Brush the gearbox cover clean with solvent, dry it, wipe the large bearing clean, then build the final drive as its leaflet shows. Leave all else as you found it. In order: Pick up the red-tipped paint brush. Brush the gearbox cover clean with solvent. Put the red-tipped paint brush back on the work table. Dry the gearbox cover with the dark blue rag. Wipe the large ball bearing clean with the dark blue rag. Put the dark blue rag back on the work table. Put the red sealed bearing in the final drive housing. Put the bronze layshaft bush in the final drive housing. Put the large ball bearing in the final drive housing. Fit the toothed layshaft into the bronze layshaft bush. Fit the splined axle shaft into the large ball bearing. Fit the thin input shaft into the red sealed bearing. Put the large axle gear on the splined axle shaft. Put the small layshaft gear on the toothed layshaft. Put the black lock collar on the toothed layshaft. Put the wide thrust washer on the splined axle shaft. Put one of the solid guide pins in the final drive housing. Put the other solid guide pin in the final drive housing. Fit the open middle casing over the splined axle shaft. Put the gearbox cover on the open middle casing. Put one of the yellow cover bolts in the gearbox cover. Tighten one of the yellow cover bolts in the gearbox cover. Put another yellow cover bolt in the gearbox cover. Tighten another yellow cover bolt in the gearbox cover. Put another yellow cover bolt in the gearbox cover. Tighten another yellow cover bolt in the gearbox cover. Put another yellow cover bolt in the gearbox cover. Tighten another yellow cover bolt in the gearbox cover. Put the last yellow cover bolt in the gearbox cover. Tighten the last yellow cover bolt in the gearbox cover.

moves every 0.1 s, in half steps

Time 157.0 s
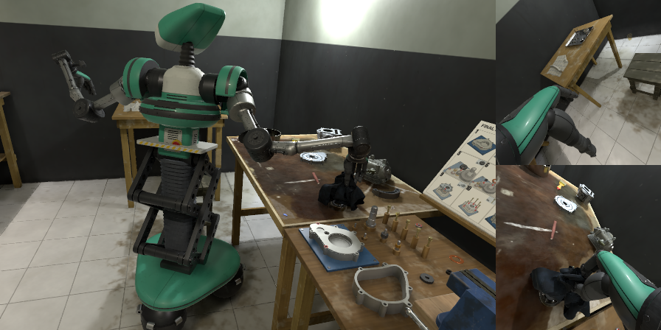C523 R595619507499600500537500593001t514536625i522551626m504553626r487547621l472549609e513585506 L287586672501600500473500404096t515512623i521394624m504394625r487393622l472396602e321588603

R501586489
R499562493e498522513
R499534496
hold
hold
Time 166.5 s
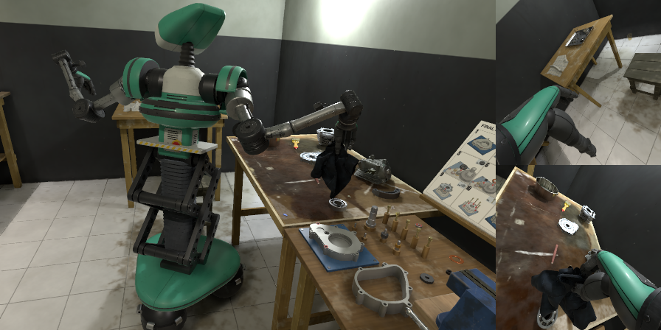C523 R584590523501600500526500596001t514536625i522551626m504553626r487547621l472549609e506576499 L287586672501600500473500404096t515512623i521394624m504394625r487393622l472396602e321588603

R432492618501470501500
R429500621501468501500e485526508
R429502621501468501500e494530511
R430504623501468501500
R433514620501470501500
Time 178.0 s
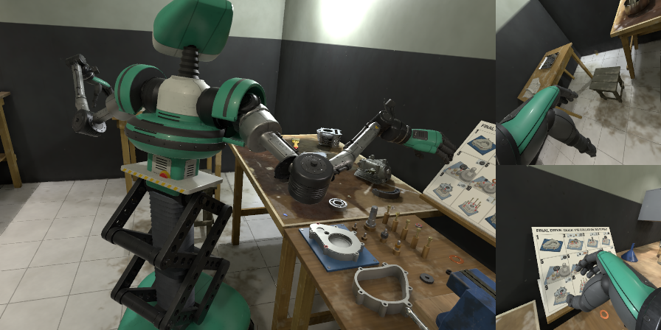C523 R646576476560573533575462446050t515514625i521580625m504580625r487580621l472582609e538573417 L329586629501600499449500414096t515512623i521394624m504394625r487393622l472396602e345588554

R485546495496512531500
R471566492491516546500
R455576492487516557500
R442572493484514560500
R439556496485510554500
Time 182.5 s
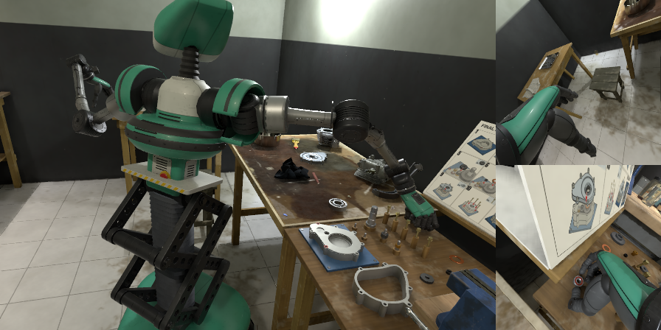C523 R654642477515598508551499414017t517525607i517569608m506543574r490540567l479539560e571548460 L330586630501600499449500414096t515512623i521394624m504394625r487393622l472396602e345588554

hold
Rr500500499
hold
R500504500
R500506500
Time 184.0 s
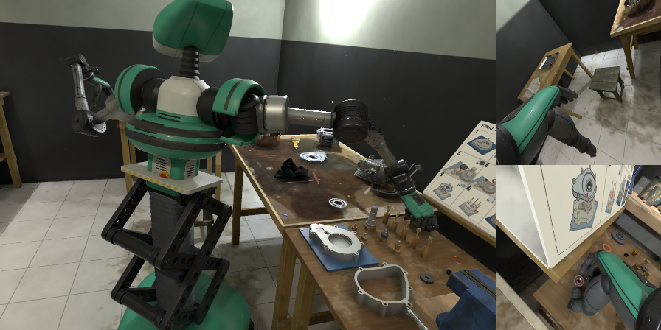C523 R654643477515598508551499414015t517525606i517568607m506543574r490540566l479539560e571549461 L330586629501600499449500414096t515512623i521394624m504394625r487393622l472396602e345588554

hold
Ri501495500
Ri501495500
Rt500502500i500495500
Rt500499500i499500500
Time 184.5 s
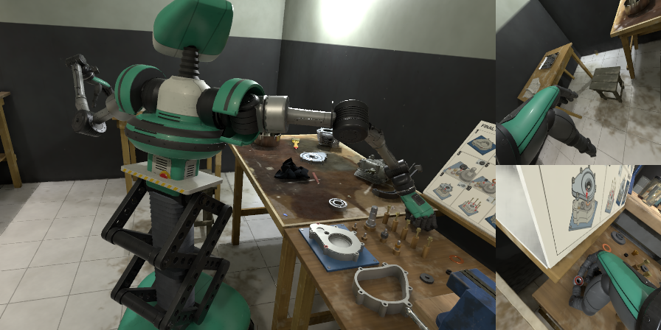C523 R654643477515598508551499414009t517529607i518562608m506543574r490540566l479539560e571549461 L330586629501600499449500414096t515512623i521394624m504394625r487393622l472396602e345588554

R500502500t500502498i500497498m500500499r500500499l500500499
R500504500t501506497i501494496m501500497r500500497l501500497
Rt501508497i502492496
Rm500500497r500500497l501500497
R500504500t501508497i502490496m500500497r500500497l501500497
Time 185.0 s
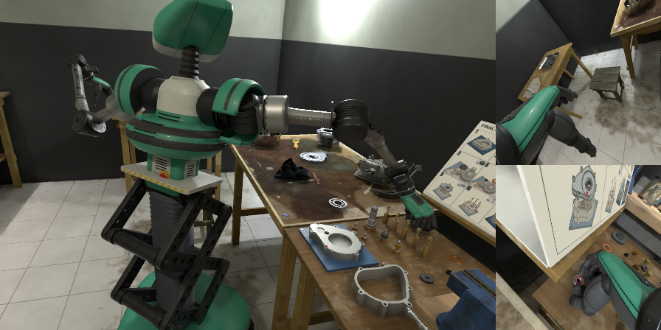C523 R654643477515598508551499414008t518530606i519562607m506543570r490540562l479539557e571549461 L329586629501600499449500414096t515512623i521394624m504394625r487393622l472396602e345588554

Rm500500497
Rm500500497r500500497l500500498
R503506500
Rm500500497r500501497l500500498
hold
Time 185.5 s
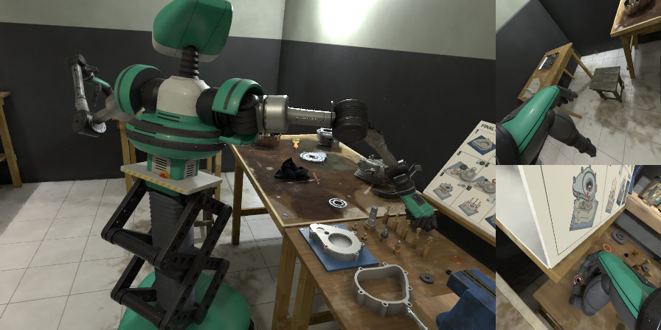C523 R654643477515598508551499414007t518531606i519562608m506543566r490540558l479539553e571549462 L329586629501600499449500414096t515512623i521394624m504394625r487393622l472396602e345588554

Rm500500497l500501498
hold
R500504500m500501498r499501499
hold
R499500499m500502499l500501499
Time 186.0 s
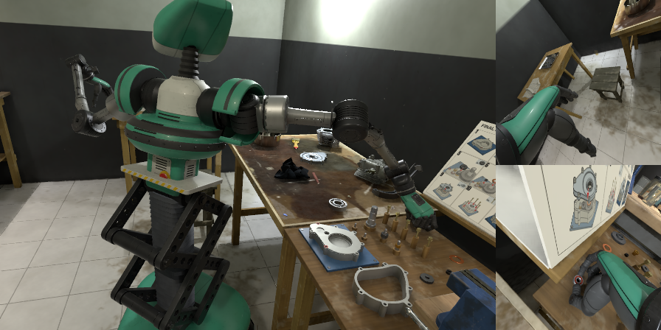C523 R655643477515598508551499414008t518531606i519562608m506544563r490541557l478540552e571549462 L329586629501600499449500414096t515512623i521394624m504394625r487393622l472396602e345588554

R496492498r500501499
R490478495
R474454492500498500500
R458438489500492500500
R449434492503488500500e435608375
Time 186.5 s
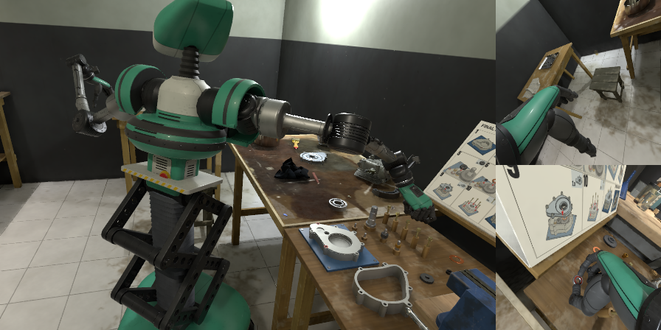C523 R648633475514599509554500416008t518531606i519562608m506546562r490542556l478541551e566553445 L330586630501600499449500414096t515512623i521394624m504394625r487393622l472396602e345588554

R449432492503486500500e431608409
R450430481499482499500e434576430
R437438481499466499500e424560431
R422450474499452499500
R414466470499440499500
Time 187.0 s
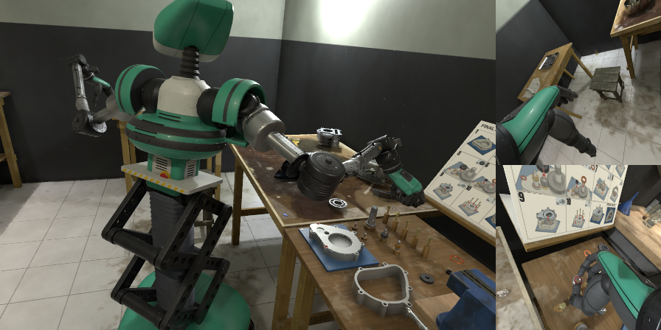C523 R631618471512598514576500435008t518531606i519562608m506546562r490542556l478541551e546575424 L330586630501600499449500414096t515512623i521394624m504394625r487393622l472396602e345588554

R411488470499434499500
R405498470500432500500
R398500471500430500500e363532459
R392498471499430499500e357536476
R391500472500430500500e362536493
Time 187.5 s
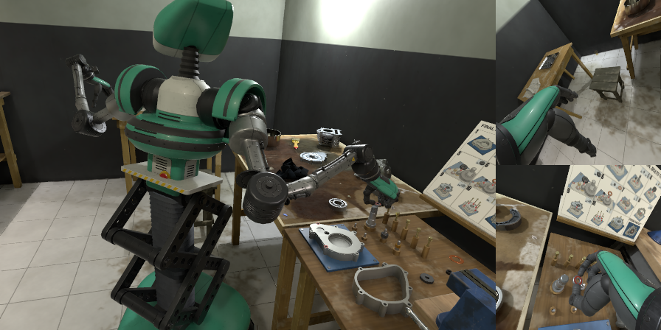C523 R604618464502599517600499492008t518531607i519562608m506546562r490542556l478541551e512584412 L330586629501600499449500414096t515512623i521394624m504394625r487393622l472396602e345588554

R394500472500430500500e376528507
R399500472500430500500e392512509
R406500474500430500500e413490503
R412502477500432500500e433480501
R416506479501434501500e443474497
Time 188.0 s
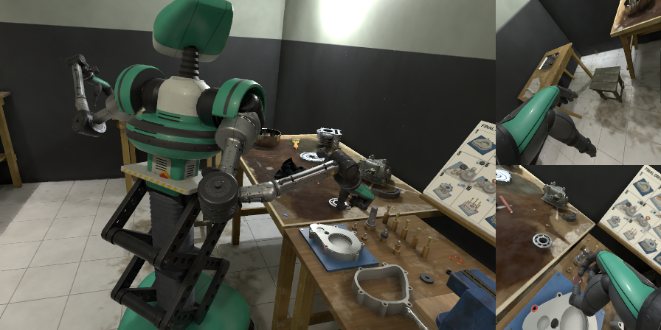C523 R579618458493599515586499551008t518531607i519562608m506546562r490542556l478541551e485586413 L329586629501600499449500414096t515512623i521394624m504394625r487393622l472396602e345588554

R419520479501440501500e449476500
R429548481501458501500e449486509
R440570484500478503500e447500519
R457566488e458510522
R472548493e472508517
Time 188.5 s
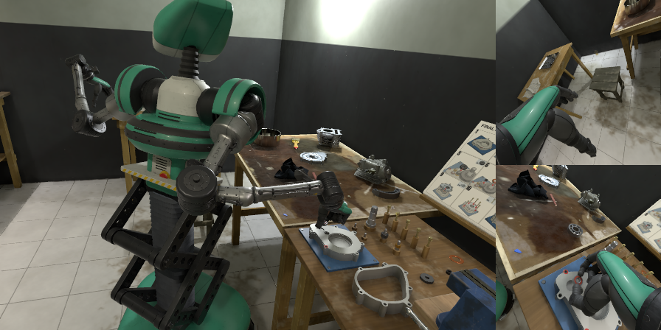C523 R563631454488598513570499571008t518531607i519562608m506546562r490542556l478541551e472584417 L329586629501600499449500414096t515512623i521394624m504394625r487393622l472396602e345588554

R487526498
R497508500500500500500
hold
hold
R501504499499500501500
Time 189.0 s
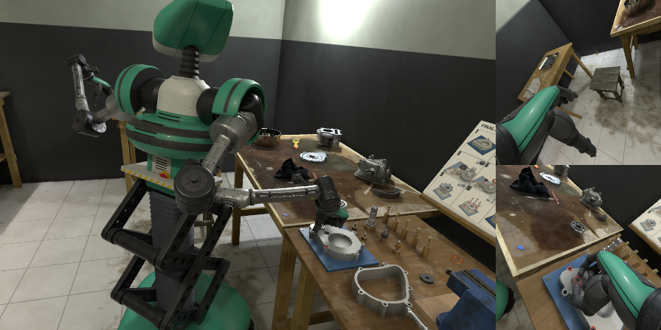C523 R562633454488598513570499571008t518531607i519562608m506546562r490542556l478541551e470585418 L329586629501600499449500414096t515512623i521394624m504394625r487393622l472396602e345588554

R501508499497500503500
R501508499
hold
R500502500
R500502500
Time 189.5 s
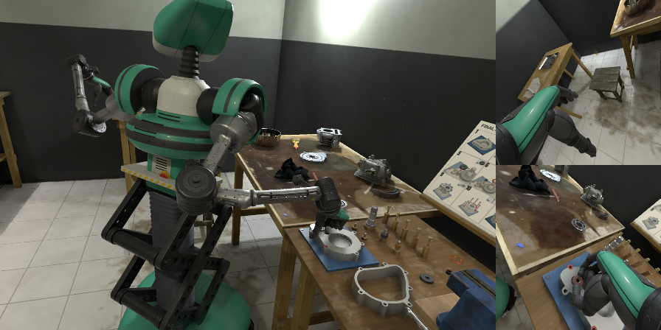C523 R562635453487598511570501571008t518531607i519562608m506546562r490542556l478541551e471585418 L329586629501600499449500414096t515512623i521394624m504394625r487393622l472396602e345588554

R500504500
hold
hold
R500498500t499507496r500501500
R500496500
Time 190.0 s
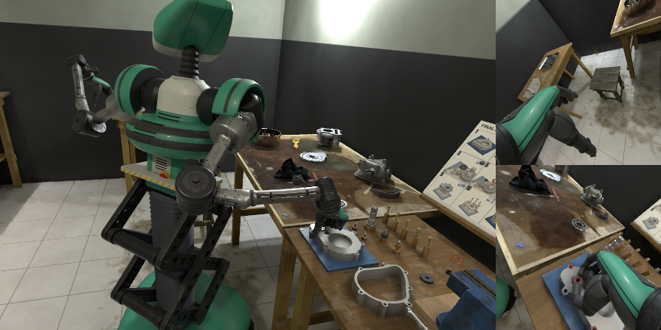C523 R562635453487599511570501571008t518531606i519562608m506546562r490543556l478541551e471585418 L329586629501600499449500414096t515512623i521394624m504394625r487393622l472396602e345588554

hold
hold
hold
R500500500501500504500
R500500500502500509500
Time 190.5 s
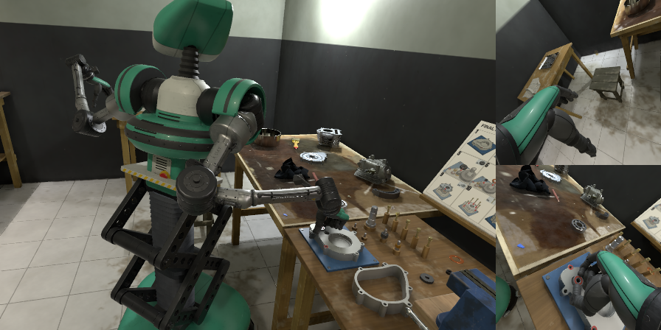C523 R562635453485598512570502571008t517531606i519562608m506546562r490543556l478541551e471585417 L329586629501600499449500414096t515512623i521394624m504394625r487393622l472396602e345588554

R500500500502500509500
R500502500
hold
hold
R500502500
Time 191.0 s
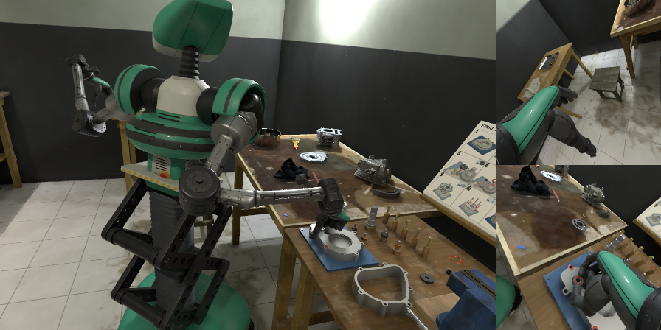C523 R562635454482598513570504571008t517531606i519562608m506546562r490543556l478541551e473585416 L329586629501600499449500414096t515512623i521394624m504394625r487393622l472396602e345588554

hold
hold
Rt500505497i501492496
Rt500502499i500497499
Rt500499500i500501500
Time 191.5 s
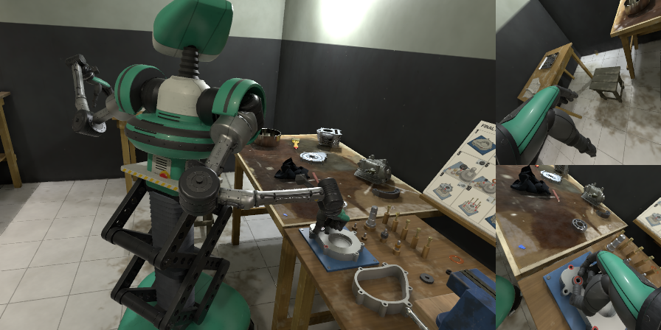C523 R562635454482598513570503571008t517531607i518562608m506546562r490543556l478541551e473585416 L329586629501600499449500414096t515512623i521394624m504394625r487393622l472396602e345588554

Rt500498500
Rt500497500i500502500
Rt500497500i500503500
Rt499496500i499506500m500499502r500499501l500499501
Rt500497500i499507500m500498506r500500503l501498503
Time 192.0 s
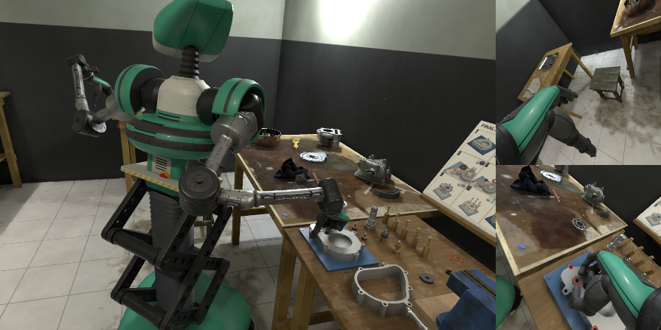C523 R562635453482598513570503571015t517526606i518566607m506545564r490542557l478541552e473585417 L329586629501600499449500414096t515512623i521394624m504394625r487393622l472396602e345588554

Ri498506500m500498507r500499504l501498505
Rm500499507r500497504
Rm500500506r500497504
Rt500502499i500499500r500499505l500500504
Rt500505499i500496500m500501500r500501502l500500502
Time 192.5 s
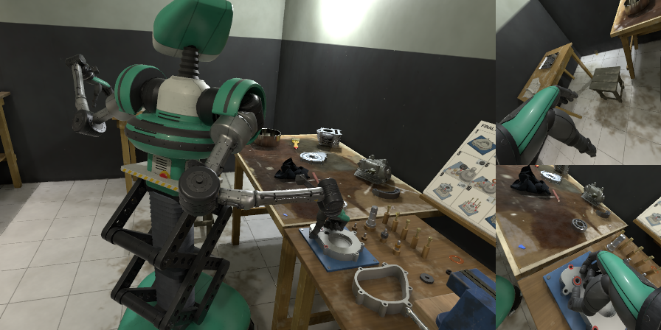C523 R562635453482598513570503571016t517526606i517570607m506543573r490540564l479539558e473585417 L329586629501600499449500414096t515512623i521394624m504394625r487393622l472396602e345588554

Rt500507498i501494498m500500497r500501498l500501498
Rl501501497
R500496500t500496501i500502501m500500503r500500502l500500502
R500480500r500500504
R500462500m500500503l500499503e501502501
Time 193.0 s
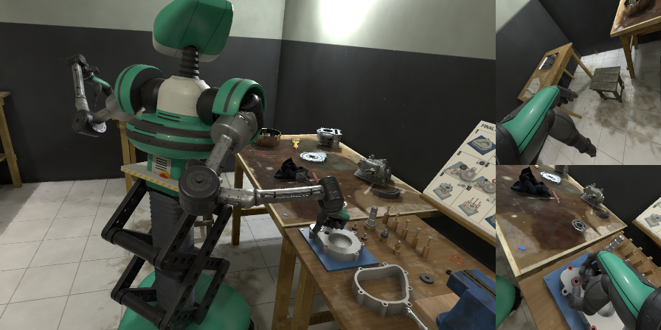C523 R562633453482598513570504571015t517526606i517568607m506544574r490540565l478539559e473584416 L330586629501600499449500414096t515512623i521394624m504394625r487393622l472396602e345588554

R500458500e502516509
R499464501e504514507
R500480500
hold
hold
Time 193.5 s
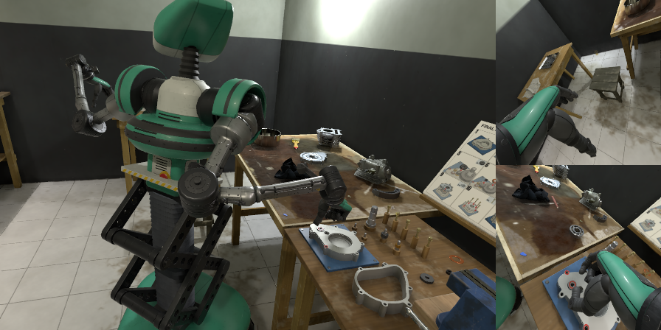C523 R562626454482598513570503571016t517525606i517569607m506543574r490540566l479539559e473586417 L330586629501600499449500414096t515512623i521394624m504394625r487393622l472396602e345589554

R500500500
hold
Rt500498504i498504506
Rt500488514i497515515
Rt501475517i498528516
